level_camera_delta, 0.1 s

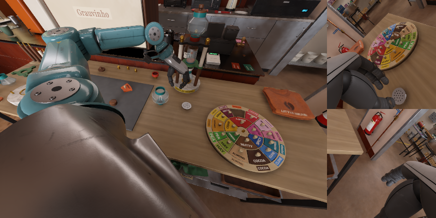R 491 323 -273, 0 100 0, 95 0 31, 96, tips 15 -12 123, 21 106 124, 4 106 125. L 64 334 412, 1 100 0, -97 1 25, 26, tips 15 -27 124, 23 -67 125, 7 -68 125. Base. Head 52 52. Camera 525, 0 78 62, 100 0 0

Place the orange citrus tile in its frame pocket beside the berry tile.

R500500500500500500500t500500500 L438500534500470501501t500500500i500500500m500500500 B500500500
